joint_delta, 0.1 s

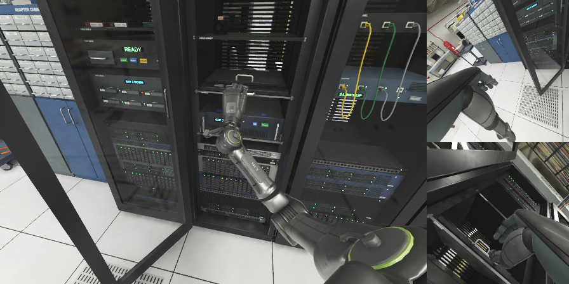R joints 29 30 104 -59 -52 51, 753 -544 1062, 65 -75 -15, 21 -1 98, 28, tips 18 33 148, 25 78 149, 5 79 149, -15 79 145, -33 82 130. L joints 22 135 124 119 -54 37, 444 406 1183, 0 0 -100, -100 0 0, 114, tips 18 13 147, 25 -124 148, 5 -124 149, -15 -125 145, -33 -123 122. Torso joints 580. Camera 130 -48 1331, 72 -45 -53, -53 -85 0

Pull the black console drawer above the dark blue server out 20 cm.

R503502490493495509501t500499500i500501500m500500500r500500500l500500499
